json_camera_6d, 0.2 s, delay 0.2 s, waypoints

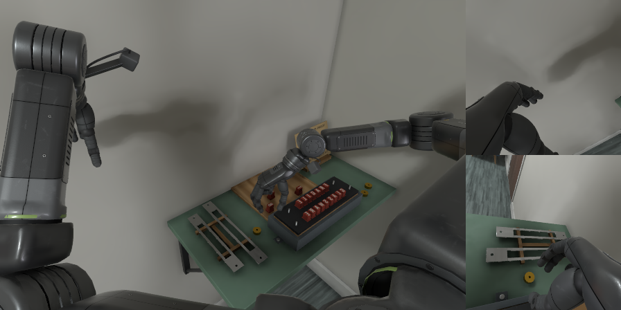R 110 153 846, 0 91 41, -100 3 -6, 40, tips 15 19 124, 23 75 125, 6 74 125, -10 40 66, -21 39 59. L -279 -16 548, 0 83 56, 61 44 -66, 96, tips 15 12 123, 21 -106 124, 4 -106 125, -13 -107 122, -28 -104 102. Base. Camera 704, 0 -83 -56
{"right": {"position": [0.110, 0.153, 0.846], "rotation": [0.061, 0.404, -0.913, -0.998, 0.025, -0.055], "gripper": 0.040, "thumb": [0.015, 0.019, 0.124], "index": [0.023, 0.075, 0.125], "middle": [0.006, 0.074, 0.125], "ring": [-0.010, 0.040, 0.066], "little": [-0.021, 0.039, 0.059]}, "left": {"position": [-0.279, -0.016, 0.548], "rotation": [0.792, -0.342, 0.505, 0.610, 0.441, -0.659], "gripper": 0.096, "thumb": [0.015, 0.012, 0.123], "index": [0.021, -0.106, 0.124], "middle": [0.004, -0.106, 0.125], "ring": [-0.013, -0.107, 0.122], "little": [-0.028, -0.104, 0.102]}, "base": [0.000, 0.000, 0.000]}

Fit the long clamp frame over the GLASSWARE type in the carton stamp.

{"right": {"position": [0.053, 0.180, 0.858], "rotation": [0.345, 0.448, -0.825, -0.938, 0.176, -0.297], "gripper": 0.036, "thumb": [0.015, 0.020, 0.124], "index": [0.023, 0.073, 0.125], "middle": [0.006, 0.072, 0.125], "ring": [-0.010, 0.040, 0.064], "little": [-0.021, 0.039, 0.059]}, "left": {"position": [-0.278, -0.016, 0.547], "rotation": [0.792, -0.342, 0.505, 0.611, 0.438, -0.660], "gripper": 0.096, "thumb": [0.015, 0.012, 0.123], "index": [0.021, -0.106, 0.124], "middle": [0.004, -0.106, 0.125], "ring": [-0.013, -0.107, 0.122], "little": [-0.028, -0.104, 0.102]}, "base": [0.000, 0.000, 0.000]}
